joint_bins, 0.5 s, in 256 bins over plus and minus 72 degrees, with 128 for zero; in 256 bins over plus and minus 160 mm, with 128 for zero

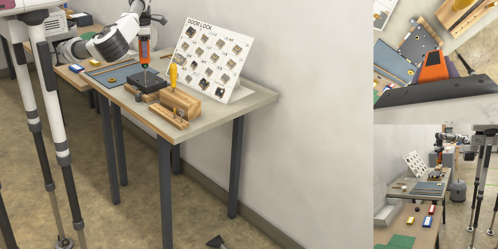R joints 89 105 -66 130 -62 98 75, 543 -106 1098, -1 1 -100, -47 -88 0, 42. Torso joints 667. Base. Camera -291 -1459 1691, 53 68 -51, 79 -62 0

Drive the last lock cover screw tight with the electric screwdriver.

128 128 128 128 128 128 129 74 128 128 128 128
